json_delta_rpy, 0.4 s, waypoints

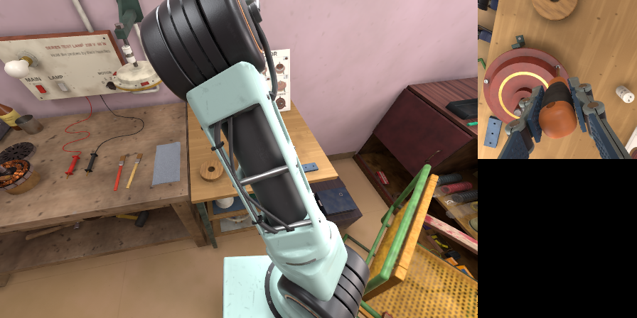R 533 104 219, 0 1 -100, 73 68 0, 31. Base. Camera -5 132 669, 62 -2 -78, -4 -100 0

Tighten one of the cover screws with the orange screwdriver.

{"arm": {"position": {"x": 2.1, "y": 1.9, "z": -2.0}, "rotation": {"roll": -0.3, "pitch": 0.0, "yaw": -52.8}, "grip": 0.01}, "base": {"forward": 0.3, "left": 0.0, "turn_left": 0.0}}
